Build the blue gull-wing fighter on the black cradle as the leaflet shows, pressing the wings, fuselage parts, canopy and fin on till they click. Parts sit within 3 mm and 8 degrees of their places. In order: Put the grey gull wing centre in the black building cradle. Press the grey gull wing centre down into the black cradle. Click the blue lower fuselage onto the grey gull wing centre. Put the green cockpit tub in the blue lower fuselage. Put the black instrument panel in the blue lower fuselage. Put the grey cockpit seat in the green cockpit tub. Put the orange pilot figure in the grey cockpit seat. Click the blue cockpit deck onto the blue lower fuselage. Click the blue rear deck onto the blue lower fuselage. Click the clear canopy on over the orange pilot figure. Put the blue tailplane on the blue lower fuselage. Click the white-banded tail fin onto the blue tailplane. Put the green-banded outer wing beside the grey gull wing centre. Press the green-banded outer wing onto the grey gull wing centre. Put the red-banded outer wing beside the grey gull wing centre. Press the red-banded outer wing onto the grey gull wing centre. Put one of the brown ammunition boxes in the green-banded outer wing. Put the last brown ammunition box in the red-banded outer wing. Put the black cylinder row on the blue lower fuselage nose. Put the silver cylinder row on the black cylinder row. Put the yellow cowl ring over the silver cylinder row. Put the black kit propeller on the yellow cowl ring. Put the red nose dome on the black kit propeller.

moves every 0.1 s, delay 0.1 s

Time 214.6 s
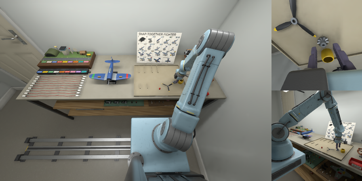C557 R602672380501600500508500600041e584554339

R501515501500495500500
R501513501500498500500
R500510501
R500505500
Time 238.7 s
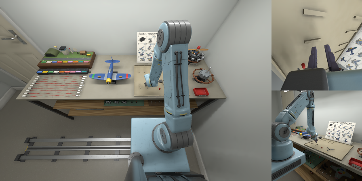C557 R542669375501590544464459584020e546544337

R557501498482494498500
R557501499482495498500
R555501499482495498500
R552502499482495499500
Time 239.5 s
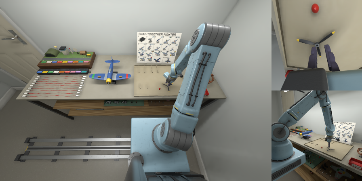C557 R584672373500600501450500587020e575549337

R503503500
hold
hold
hold
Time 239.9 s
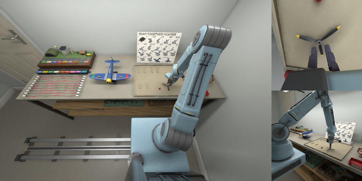C557 R586673373501600501451500587020e576549338

R499507501
R500513501
R500514501
R500510500
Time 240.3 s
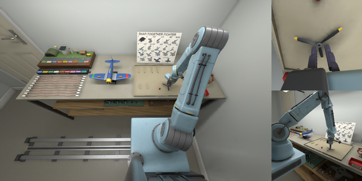C557 R586677373501600501450500587020e577552340

hold
hold
R500500500500500500480
hold
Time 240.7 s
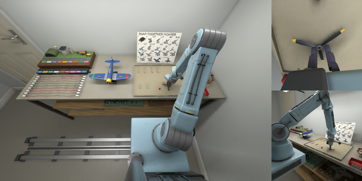C557 R586678373501600501451500587019e577553341

hold
hold
hold
hold
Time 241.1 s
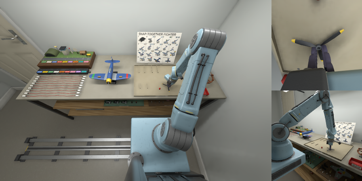C557 R586678373501600501451500587013e577553341

hold
R500496500
R500492500
R500487500
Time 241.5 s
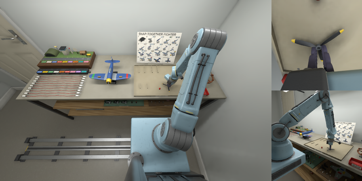C557 R586677373501600501451500587012e577552340

R500484500
R500486500
R500491500
R500496500
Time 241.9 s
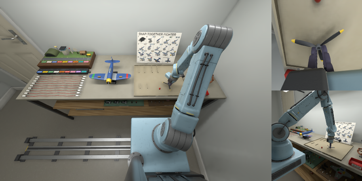C557 R586671373501600501451500587012e576548337

hold
hold
hold
R490499501503501500500
R479497503506503500500
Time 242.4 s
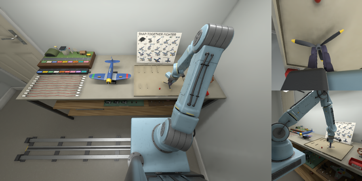C557 R586671373501600501451499587012e575547336

R463495505512504500500
R451494506516505501500
R445492506518506501500
R443492506519506502500
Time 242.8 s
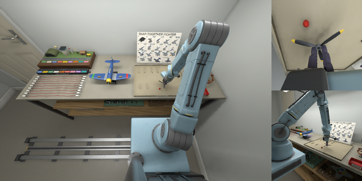C557 R568668376501598520457482588012e562543335

R445493505518505502500
R444494503518505502500e457498499
R444495501519505503500
R444495499519505503500
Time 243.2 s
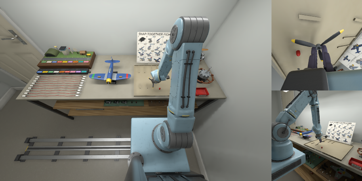C557 R544665378501589546465457583012e544542335

R443496496519505503500
R444497494519505504500
R445498494518505504500e450518500
R445498493518504504500
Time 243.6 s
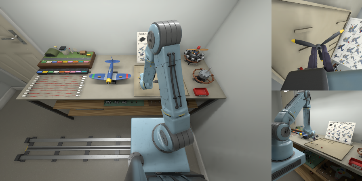C557 R520664377502572569473434570012e522547335

R444498492519504505500
R445498490519504505500
R445498489519503505500e443526482
R447497487519503505500e446527477
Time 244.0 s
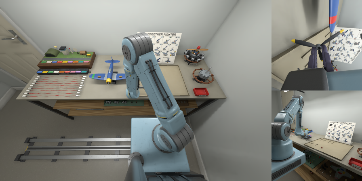C557 R495663373502550586482415550012e497557330

R448497485519503505500e446527471
R447497482519502505500e448528466
R448497480519502506500
R449497481518501506500
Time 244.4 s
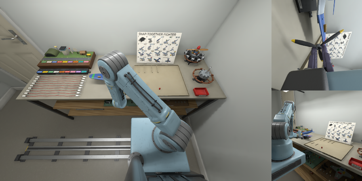C557 R469661366502521598491403521012e474569315

R451497484517501505500
R456498489515501505500
R468498499510500503500e485520486
R482499508504500501500e497510502
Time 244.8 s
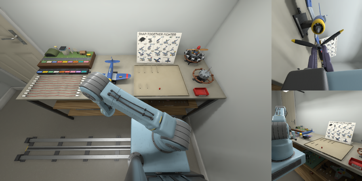C557 R451660362502499600498400500012e462580303

R493500509501500501500e501504506
R498500504
hold
hold
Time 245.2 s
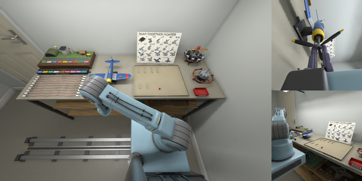C557 R449660364502498600499400499012e462581304

hold
R500500506
R500499511
R501499512
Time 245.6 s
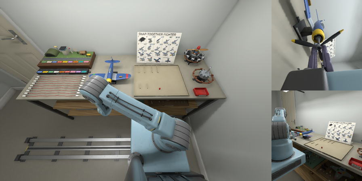C557 R449660366502499600498400499012e463581306

R500500510
R500500507
hold
hold
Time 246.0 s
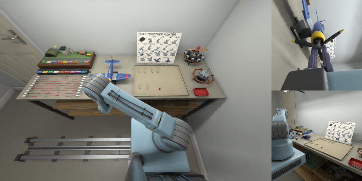C557 R449659369502499600498400499012e464581308

hold
R500501505
R500501510
R500501511
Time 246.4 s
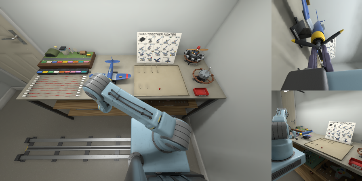C557 R449659371502498600498400498012e464582309

R500501509
R500501505
hold
hold
R500501502500500500512
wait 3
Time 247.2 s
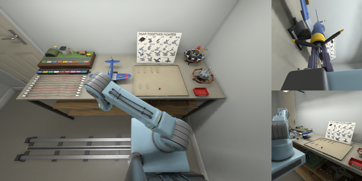C557 R449659373502498600499400498012e465582310

hold
hold
hold
hold
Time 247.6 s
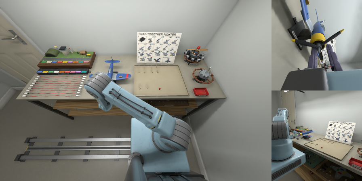C557 R449659373502498600499400498025e465582310

hold
hold
R500503502
R500504501
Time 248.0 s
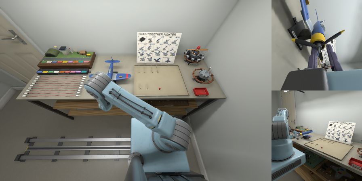C557 R449660373502498600499400498025e465582310

R500503495
R500501486
R500500475498500500500e496495488
R503501470495500501496e498490487
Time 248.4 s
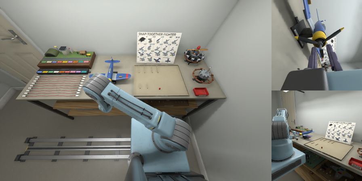C557 R449661366502501600499400501025e464582307

R516502475490499502500e507480497
R530503484485498503500
R540503499482498504500
R543504509481498504500
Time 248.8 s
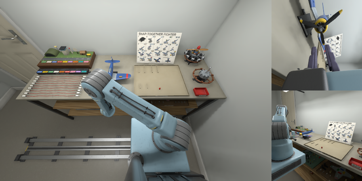C557 R460662360499519598503402519021e470571310

R544504513481499504500e543472539
R545503513481499504500
R545503513481499504500
R546503513481499503500
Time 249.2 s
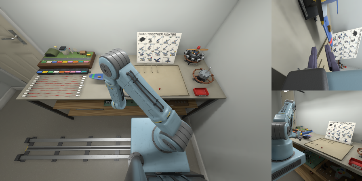C557 R480664365495546589509412546021e490560325

R546503513481500503500
R546503511481500502500e561477522
R547502508481500502500e562478517
R548502506481500502500e559479510
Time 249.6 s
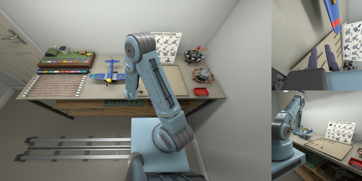C557 R503665370493571570513431571021e515550335

R548502503481500501500e555481504
R549503502480501500500e551483500
R549502499480502499500e545486497
R550502497481502498500
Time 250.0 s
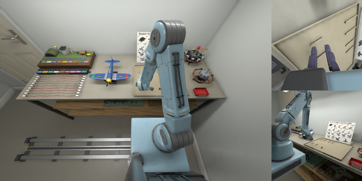C557 R521666370494586550514451586021e537543335

R550502495481501498500
R549502495481502498500
R549502495480502497500
R547502495481502497500
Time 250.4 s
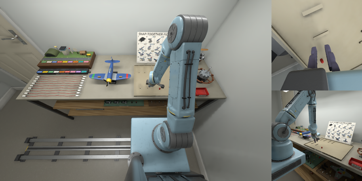C557 R543667367497597524516477596021e548540333

R545502495482502497500
R541504495484502497500
R530506496490502498500
R520507498496501499500
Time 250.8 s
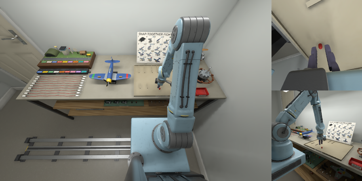C557 R560669365500600502518498598021e552542335

R510506499
hold
hold
R499500500
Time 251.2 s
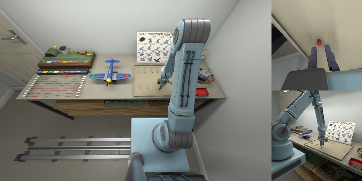C557 R562670365501600501518499598021e554543337

hold
hold
R499505500
R499511500
R500514500
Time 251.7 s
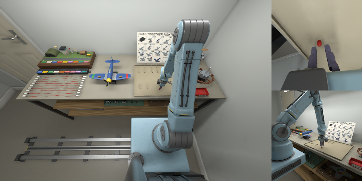C557 R562673365501600501518499598021e554545338

R501513500
R500510500
R500507500
R500503500
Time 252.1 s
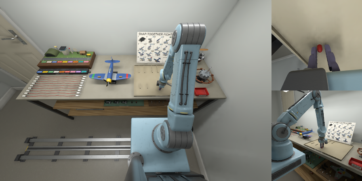C557 R562677365501600501518499598021e555549341

hold
hold
R500500500500500500480
hold
hold
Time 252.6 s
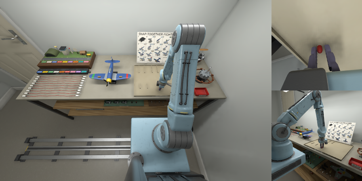C557 R562677365501600501518499598013e555549342

hold
hold
hold
R500498500
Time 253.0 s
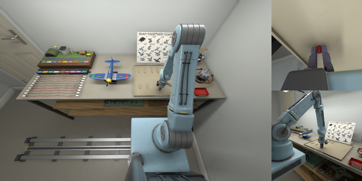C557 R562677365501600501518499598012e555549342

R500495500
R500490500
R500485500
R500484500
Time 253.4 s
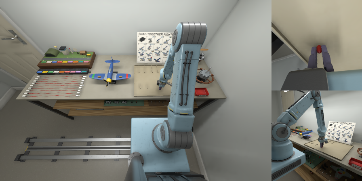C557 R562673365501600501518499598012e554546339

R500488500
R500494500
R500498500
hold
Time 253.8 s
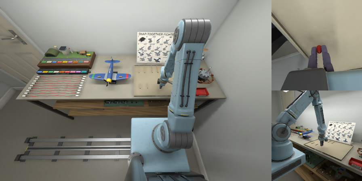C557 R562670365501600501518499598012e554543337

hold
R492499501503500501500
R482499502506499501500
R470498504511498502500
R458498505516498503500
